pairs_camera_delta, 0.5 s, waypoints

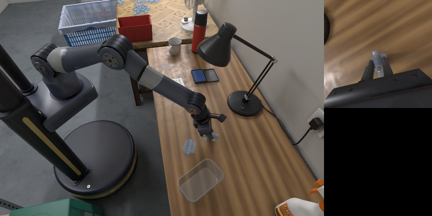R 223 118 877, 44 61 67, -13 77 -62, 25. Camera 1520, -3 -63 -77

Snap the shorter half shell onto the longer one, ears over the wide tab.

position x=-2 y=-9 z=-13 rotation rx=+0.0 ry=-0.4 rz=-0.3 grip=-25
